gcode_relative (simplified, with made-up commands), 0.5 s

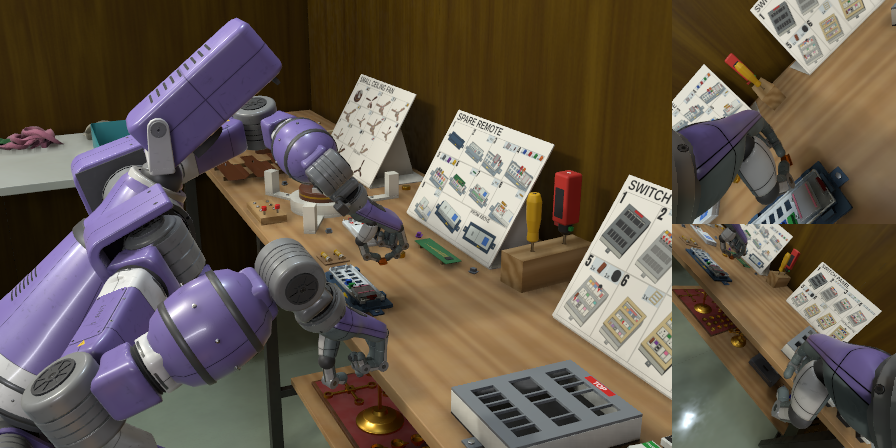R 290 -437 128, 0 0 -100, 95 31 0, 7, tips 18 31 106, 18 63 108, 6 43 74, -10 40 66. L 536 25 90, 1 12 -99, -99 11 0, 2, tips 17 -34 106, 18 -57 107, 6 -45 62, -10 -43 55. Base. Camera -51 -1328 696, 32 89 -34, 94 -35 -3

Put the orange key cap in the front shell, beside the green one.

T1 G91 G1 X0.0 Y0.0 Z0.0 A0.0 B0.0 C0.0 S7.4
T2 G91 G1 X-11.6 Y56.9 Z-48.6 A3.1 B-0.4 C3.3 S0.0
